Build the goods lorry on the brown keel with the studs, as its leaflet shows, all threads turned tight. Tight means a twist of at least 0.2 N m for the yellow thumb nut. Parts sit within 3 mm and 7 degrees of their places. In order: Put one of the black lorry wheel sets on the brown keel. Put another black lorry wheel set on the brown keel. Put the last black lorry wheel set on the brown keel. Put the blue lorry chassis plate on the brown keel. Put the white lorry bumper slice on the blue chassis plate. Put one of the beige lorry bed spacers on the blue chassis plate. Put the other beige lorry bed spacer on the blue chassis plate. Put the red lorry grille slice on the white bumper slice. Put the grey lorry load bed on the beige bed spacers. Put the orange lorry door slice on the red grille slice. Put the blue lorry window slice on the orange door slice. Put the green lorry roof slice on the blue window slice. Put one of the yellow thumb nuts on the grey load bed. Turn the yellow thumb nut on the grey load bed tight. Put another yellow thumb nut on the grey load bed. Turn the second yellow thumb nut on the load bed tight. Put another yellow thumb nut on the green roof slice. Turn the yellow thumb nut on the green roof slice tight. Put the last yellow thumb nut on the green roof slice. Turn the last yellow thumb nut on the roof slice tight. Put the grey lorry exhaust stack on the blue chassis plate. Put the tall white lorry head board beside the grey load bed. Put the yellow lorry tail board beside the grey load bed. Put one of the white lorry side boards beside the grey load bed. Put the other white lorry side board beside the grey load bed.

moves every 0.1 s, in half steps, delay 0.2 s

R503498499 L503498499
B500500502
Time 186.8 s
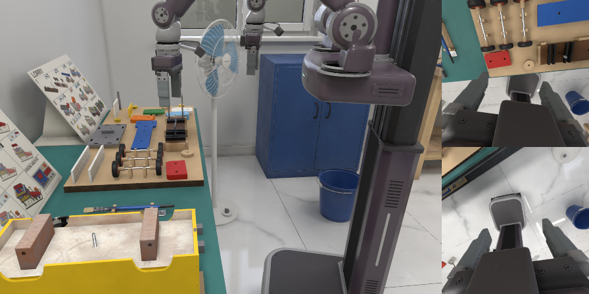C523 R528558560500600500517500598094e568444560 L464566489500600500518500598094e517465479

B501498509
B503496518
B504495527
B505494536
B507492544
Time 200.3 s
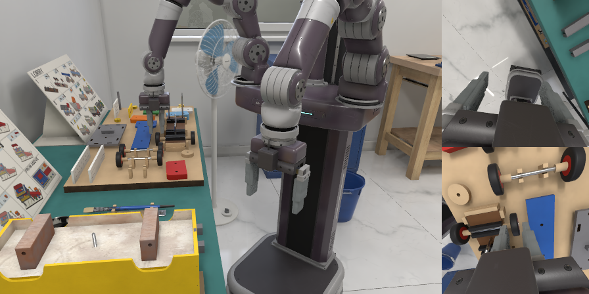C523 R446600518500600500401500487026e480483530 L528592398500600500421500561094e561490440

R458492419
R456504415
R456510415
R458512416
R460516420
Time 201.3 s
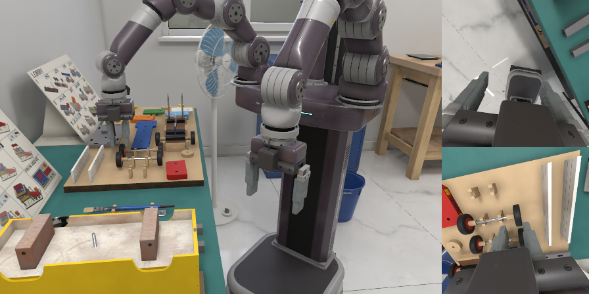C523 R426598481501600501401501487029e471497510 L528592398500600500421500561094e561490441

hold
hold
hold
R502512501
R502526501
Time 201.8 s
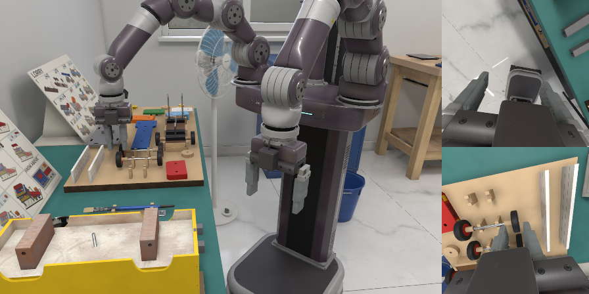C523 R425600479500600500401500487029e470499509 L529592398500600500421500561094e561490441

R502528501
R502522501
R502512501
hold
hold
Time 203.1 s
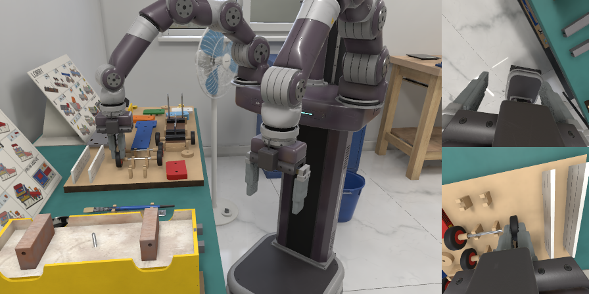C523 R425606479499600500401499487013e469503508 L528592398500600500421500561094e561490441

R507444510
R509428519
R517432543
R526448567
R532466583
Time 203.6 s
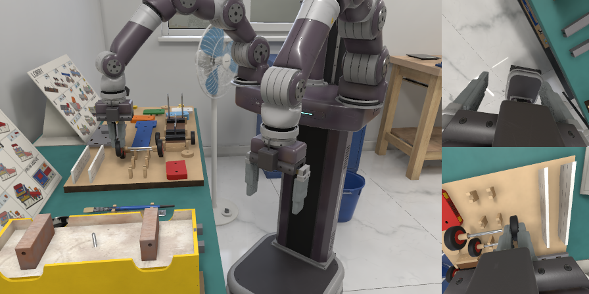C523 R426595481499600499401499487013e472495511 L528592398500600500421500561094e561490441

R535478591
R537486597
R538490597
R538492597
R537494597
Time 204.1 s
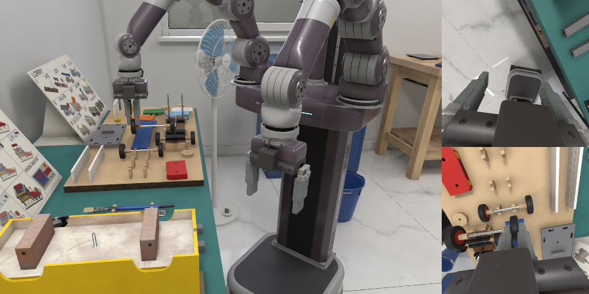C523 R434587502499600499401499487013e480482525 L529592398500600500421500561094e561490440

R536502594
R533518586
R526542567
R517558543
R510554522
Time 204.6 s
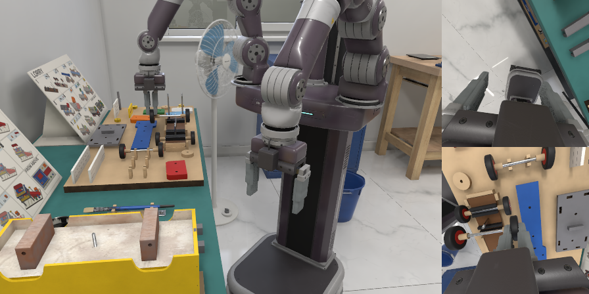C523 R443588527499600499401499487013e486476537 L529592398500600500421500561094e561490440

R505538509
R504518502
hold
hold
hold
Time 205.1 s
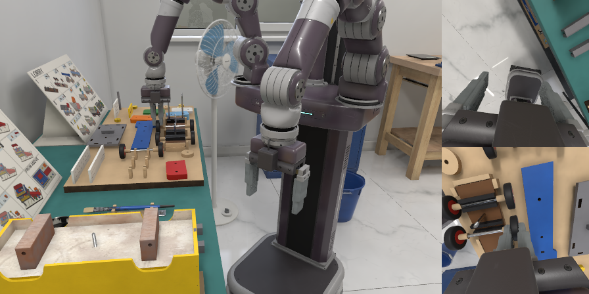C523 R445599532500600500401499487013e480482539 L528592398500600500421500561094e561490440

R502500501
hold
hold
hold
R502506501
R502514501
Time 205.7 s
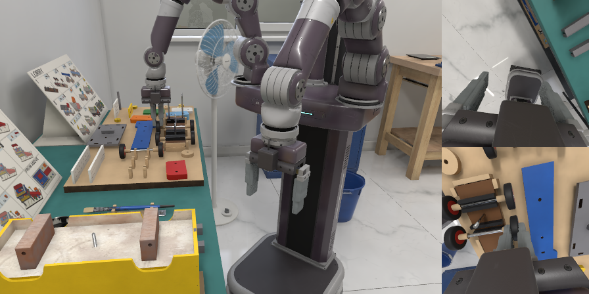C523 R445600532499600500401499487013e480482538 L528592398500600500421500561094e561490440

R502518501
R502518501500500500500
R502516501
R502512501
R502506501
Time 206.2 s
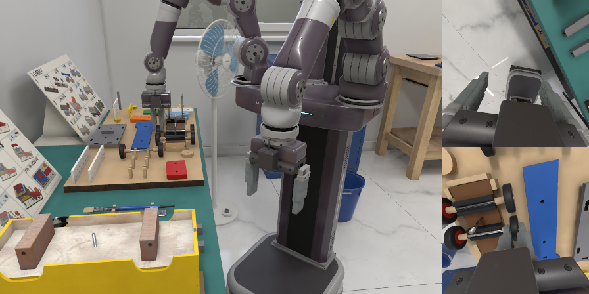C523 R445604532500600500401500487013e477484538 L528592398500600500421500561094e561490440

hold
hold
R504500502500500500513
hold
hold
hold
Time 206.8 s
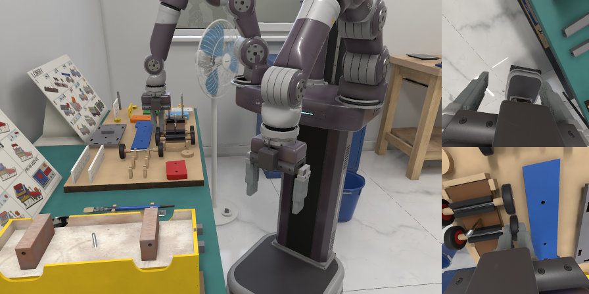C523 R445605532500600500401500487013e476486538 L529592398500600500421500561094e561490440

hold
hold
R503480499
R500460496
R491442481
R478436461500500500503
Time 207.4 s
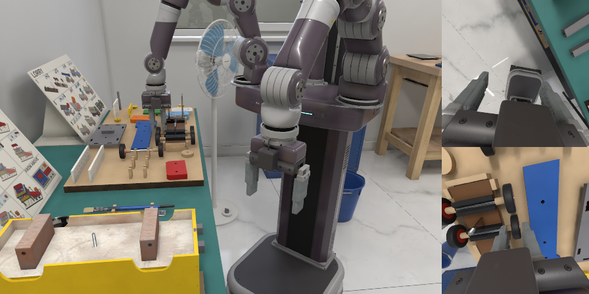C523 R445603532500600500401500487026e477485538 L528592398500600500421500561094e561490440

R464456435
R454482414
R447502405
R446512404
R447518405
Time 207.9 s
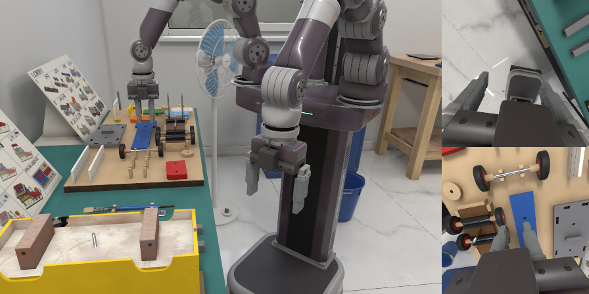C523 R436593517500600501401500487029e479481532 L529592398500600500421500561094e561490440

R453520412
R466522436
R480522462
R492512483
hold
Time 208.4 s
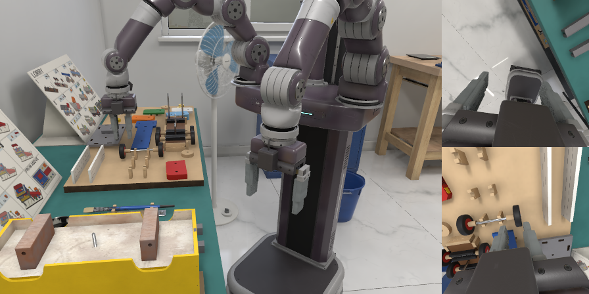C523 R424598496500600501401501487029e470493519 L528592398500600500421500561094e561490441

R502500501
hold
hold
hold
R502512501
R502524501
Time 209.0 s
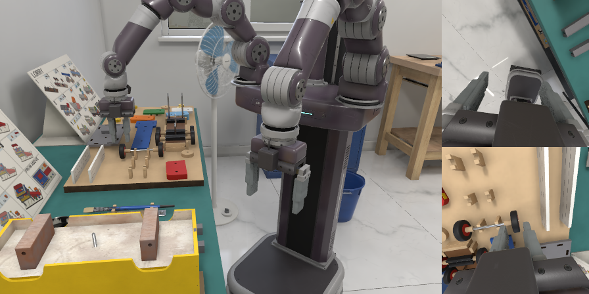C523 R423600494500600500401500487029e469495518 L529592398500600500421500561094e561490441

R502528501
R500522500
R502512501
hold
hold
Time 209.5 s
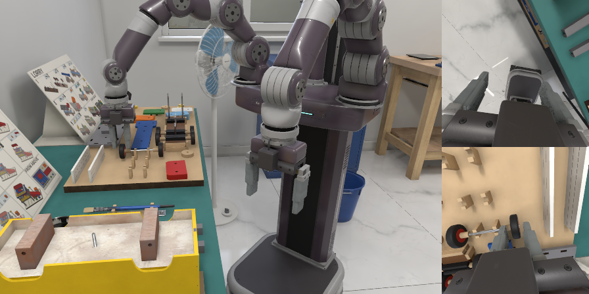C523 R423605494500600500401500487029e467499517 L528592398500600500421500561094e561490441

hold
R502498501500500500478
hold
hold
hold
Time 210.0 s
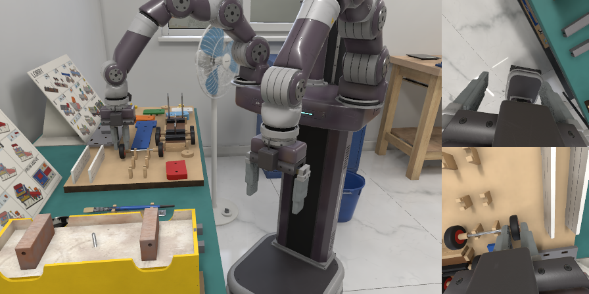C523 R423606494500600500401500487013e467499517 L528592398500600500421500561094e561490441

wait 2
R502482501
R502462501
R503438504
R506422511
R512424536
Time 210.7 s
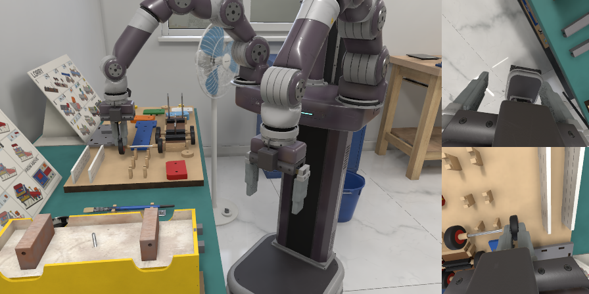C523 R423601494500600500401500487013e469497517 L528592398500600500421500561094e561490441

R519438564
R524460586
R529480599
R530492607
R529496608
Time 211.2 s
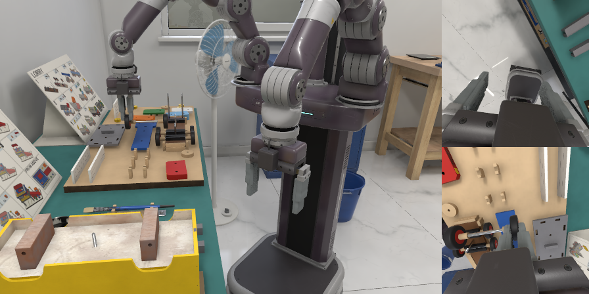C523 R427586509499600499401499487013e476484527 L529592398500600500421500561094e561490441

R529496608
R529498608
R529498608
R531500607
R531506605
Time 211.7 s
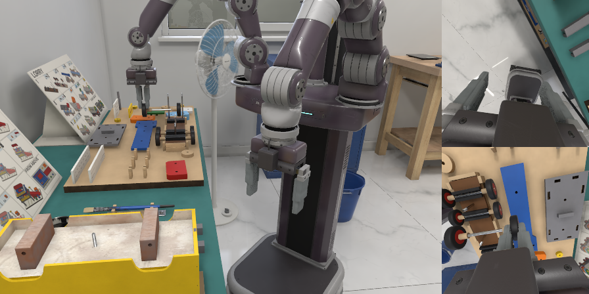C523 R434585538500600499401499487013e482477541 L528592398500600500421500561094e561490440

R528520597
R522544576
R517562554
R509558528
R504542511
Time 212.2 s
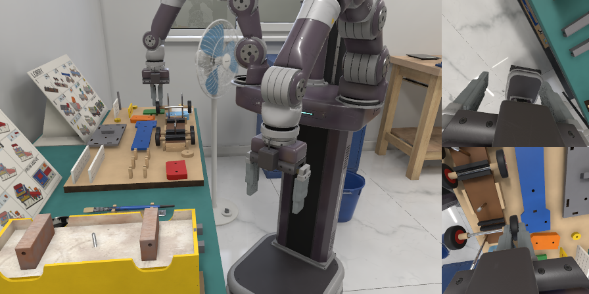C523 R441592561500600499401500487013e483478553 L529592398500600500421500561094e561490440

R504522502
hold
hold
hold
hold
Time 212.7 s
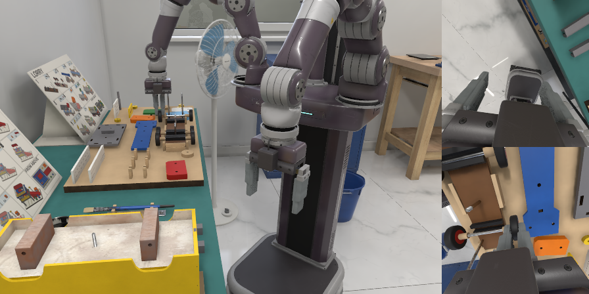C523 R442600563500600500401500487013e478483556 L528592398500600500421500561094e561490440

R503506499
R503514499
R502518501
R502518501
R502516501
R504512500
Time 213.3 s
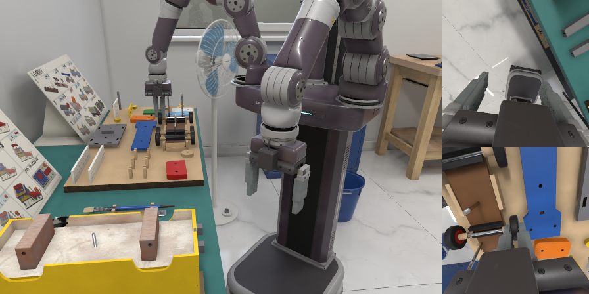C523 R442602563500600500401500487013e476485556 L528592398500600500421500561094e561490440

R504506500
hold
R502500501
hold
R502500501500500500513
hold
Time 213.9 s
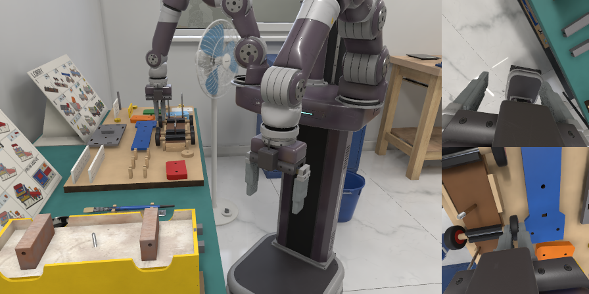C523 R442605563500600500401500487013e474487557 L529592398500600500421500561094e561490440

hold
hold
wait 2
R502484501
R501468498
R495450487
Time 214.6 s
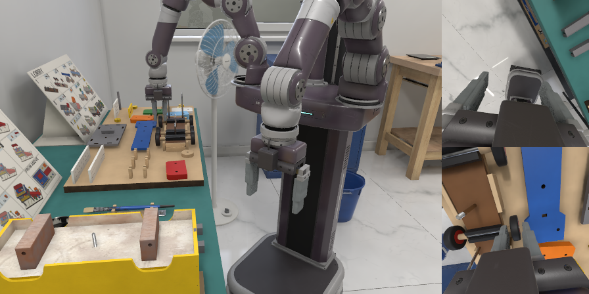C523 R442606563500600500401500487026e474487557 L528592398500600500421500561094e561490440

R487444472500500500540
R472472452500500500540
R462514434500500500540
R460540430498500499518
R463548438
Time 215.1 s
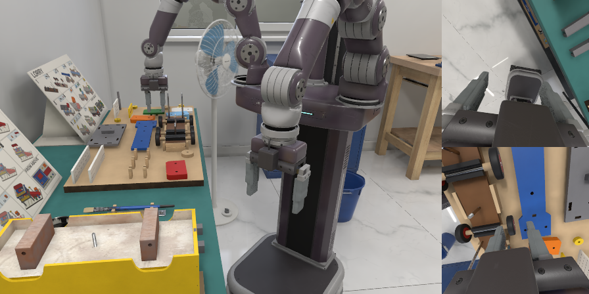C523 R438596557500600500401500487056e478482552 L529592398500600500421500561094e561490440

R476540458
R490530478
R498514490
R501504498
hold
